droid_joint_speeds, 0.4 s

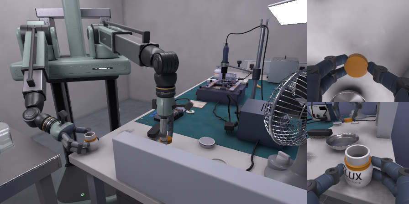R joints -10 55 98 97 -50 -32, 574 107 824, 44 85 -30, 89 -46 0, 39, tips 0 -29 145, 12 27 146, -12 29 146. L joints 17 82 231 0 -82 139, 666 362 859, 0 0 -100, 92 -40 0, 30, tips 0 23 144, 12 -24 146, -12 -24 146. Torso joints 688. Camera 1202 224 1174, -93 17 -32, 19 98 -2

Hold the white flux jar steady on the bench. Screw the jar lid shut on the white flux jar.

[0.00, 0.00, 0.000, 0.00, 0.00, 0.00, 0.81, 0.000, 0.000, 0.000, 0.000, 0.000, 0.000, 0.000, 0.000, 0.000, 0.00, 0.00, 0.000, 0.00, 0.00, 0.00, 0.88, 0.000, 0.000, 0.000, 0.000, 0.000, 0.000, 0.000, 0.000, 0.000, 0.000]
